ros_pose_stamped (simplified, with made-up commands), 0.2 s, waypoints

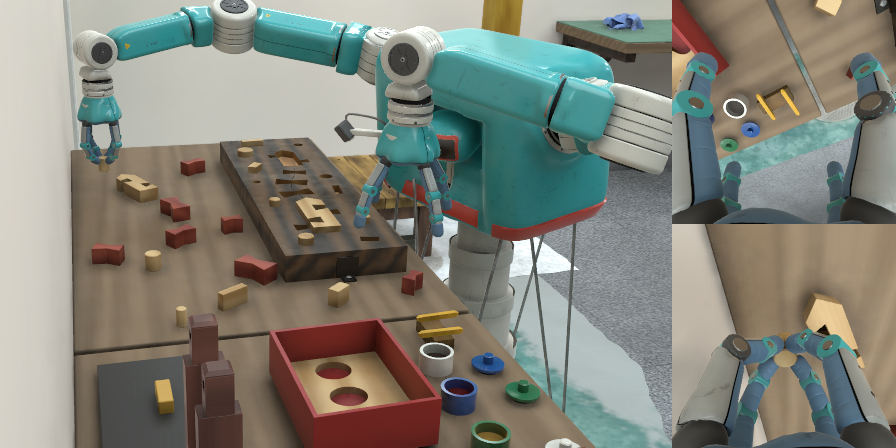R 588 -495 74, 0 0 -100, -40 91 0, 13, tips 0 -10 122, 11 0 122, 0 17 122, -15 0 122. L 418 282 182, 0 0 -100, 0 -100 0, 126, tips 0 73 123, 73 0 123, 0 -73 123, -73 0 123. Base. Camera 1116 1192 599, -51 -78 -36, -85 53 3
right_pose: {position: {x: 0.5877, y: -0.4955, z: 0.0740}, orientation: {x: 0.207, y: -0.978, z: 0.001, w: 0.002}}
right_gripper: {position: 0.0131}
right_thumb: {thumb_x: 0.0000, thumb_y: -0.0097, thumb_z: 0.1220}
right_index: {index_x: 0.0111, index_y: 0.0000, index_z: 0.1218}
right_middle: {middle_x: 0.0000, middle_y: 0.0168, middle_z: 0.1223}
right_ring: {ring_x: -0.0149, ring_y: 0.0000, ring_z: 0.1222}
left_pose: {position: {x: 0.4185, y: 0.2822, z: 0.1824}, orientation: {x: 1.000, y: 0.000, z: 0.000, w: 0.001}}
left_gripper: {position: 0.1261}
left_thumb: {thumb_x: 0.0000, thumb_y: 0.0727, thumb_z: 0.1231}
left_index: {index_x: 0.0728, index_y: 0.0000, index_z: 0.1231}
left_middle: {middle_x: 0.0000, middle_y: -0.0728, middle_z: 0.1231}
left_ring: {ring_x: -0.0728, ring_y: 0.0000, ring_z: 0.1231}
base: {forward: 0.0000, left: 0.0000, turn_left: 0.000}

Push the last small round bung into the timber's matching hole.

right_pose: {position: {x: 0.5691, y: -0.4923, z: 0.1095}, orientation: {x: 0.207, y: -0.978, z: 0.001, w: 0.003}}
right_gripper: {position: 0.0000}
right_thumb: {thumb_x: 0.0000, thumb_y: 0.0163, thumb_z: 0.1019}
right_index: {index_x: -0.0232, index_y: 0.0000, index_z: 0.0912}
right_middle: {middle_x: 0.0000, middle_y: -0.0205, middle_z: 0.0911}
right_ring: {ring_x: 0.0214, ring_y: 0.0000, ring_z: 0.0910}
left_pose: {position: {x: 0.4183, y: 0.2822, z: 0.1825}, orientation: {x: 1.000, y: 0.000, z: 0.000, w: 0.001}}
base: {forward: 0.0002, left: 0.0000, turn_left: 0.000}
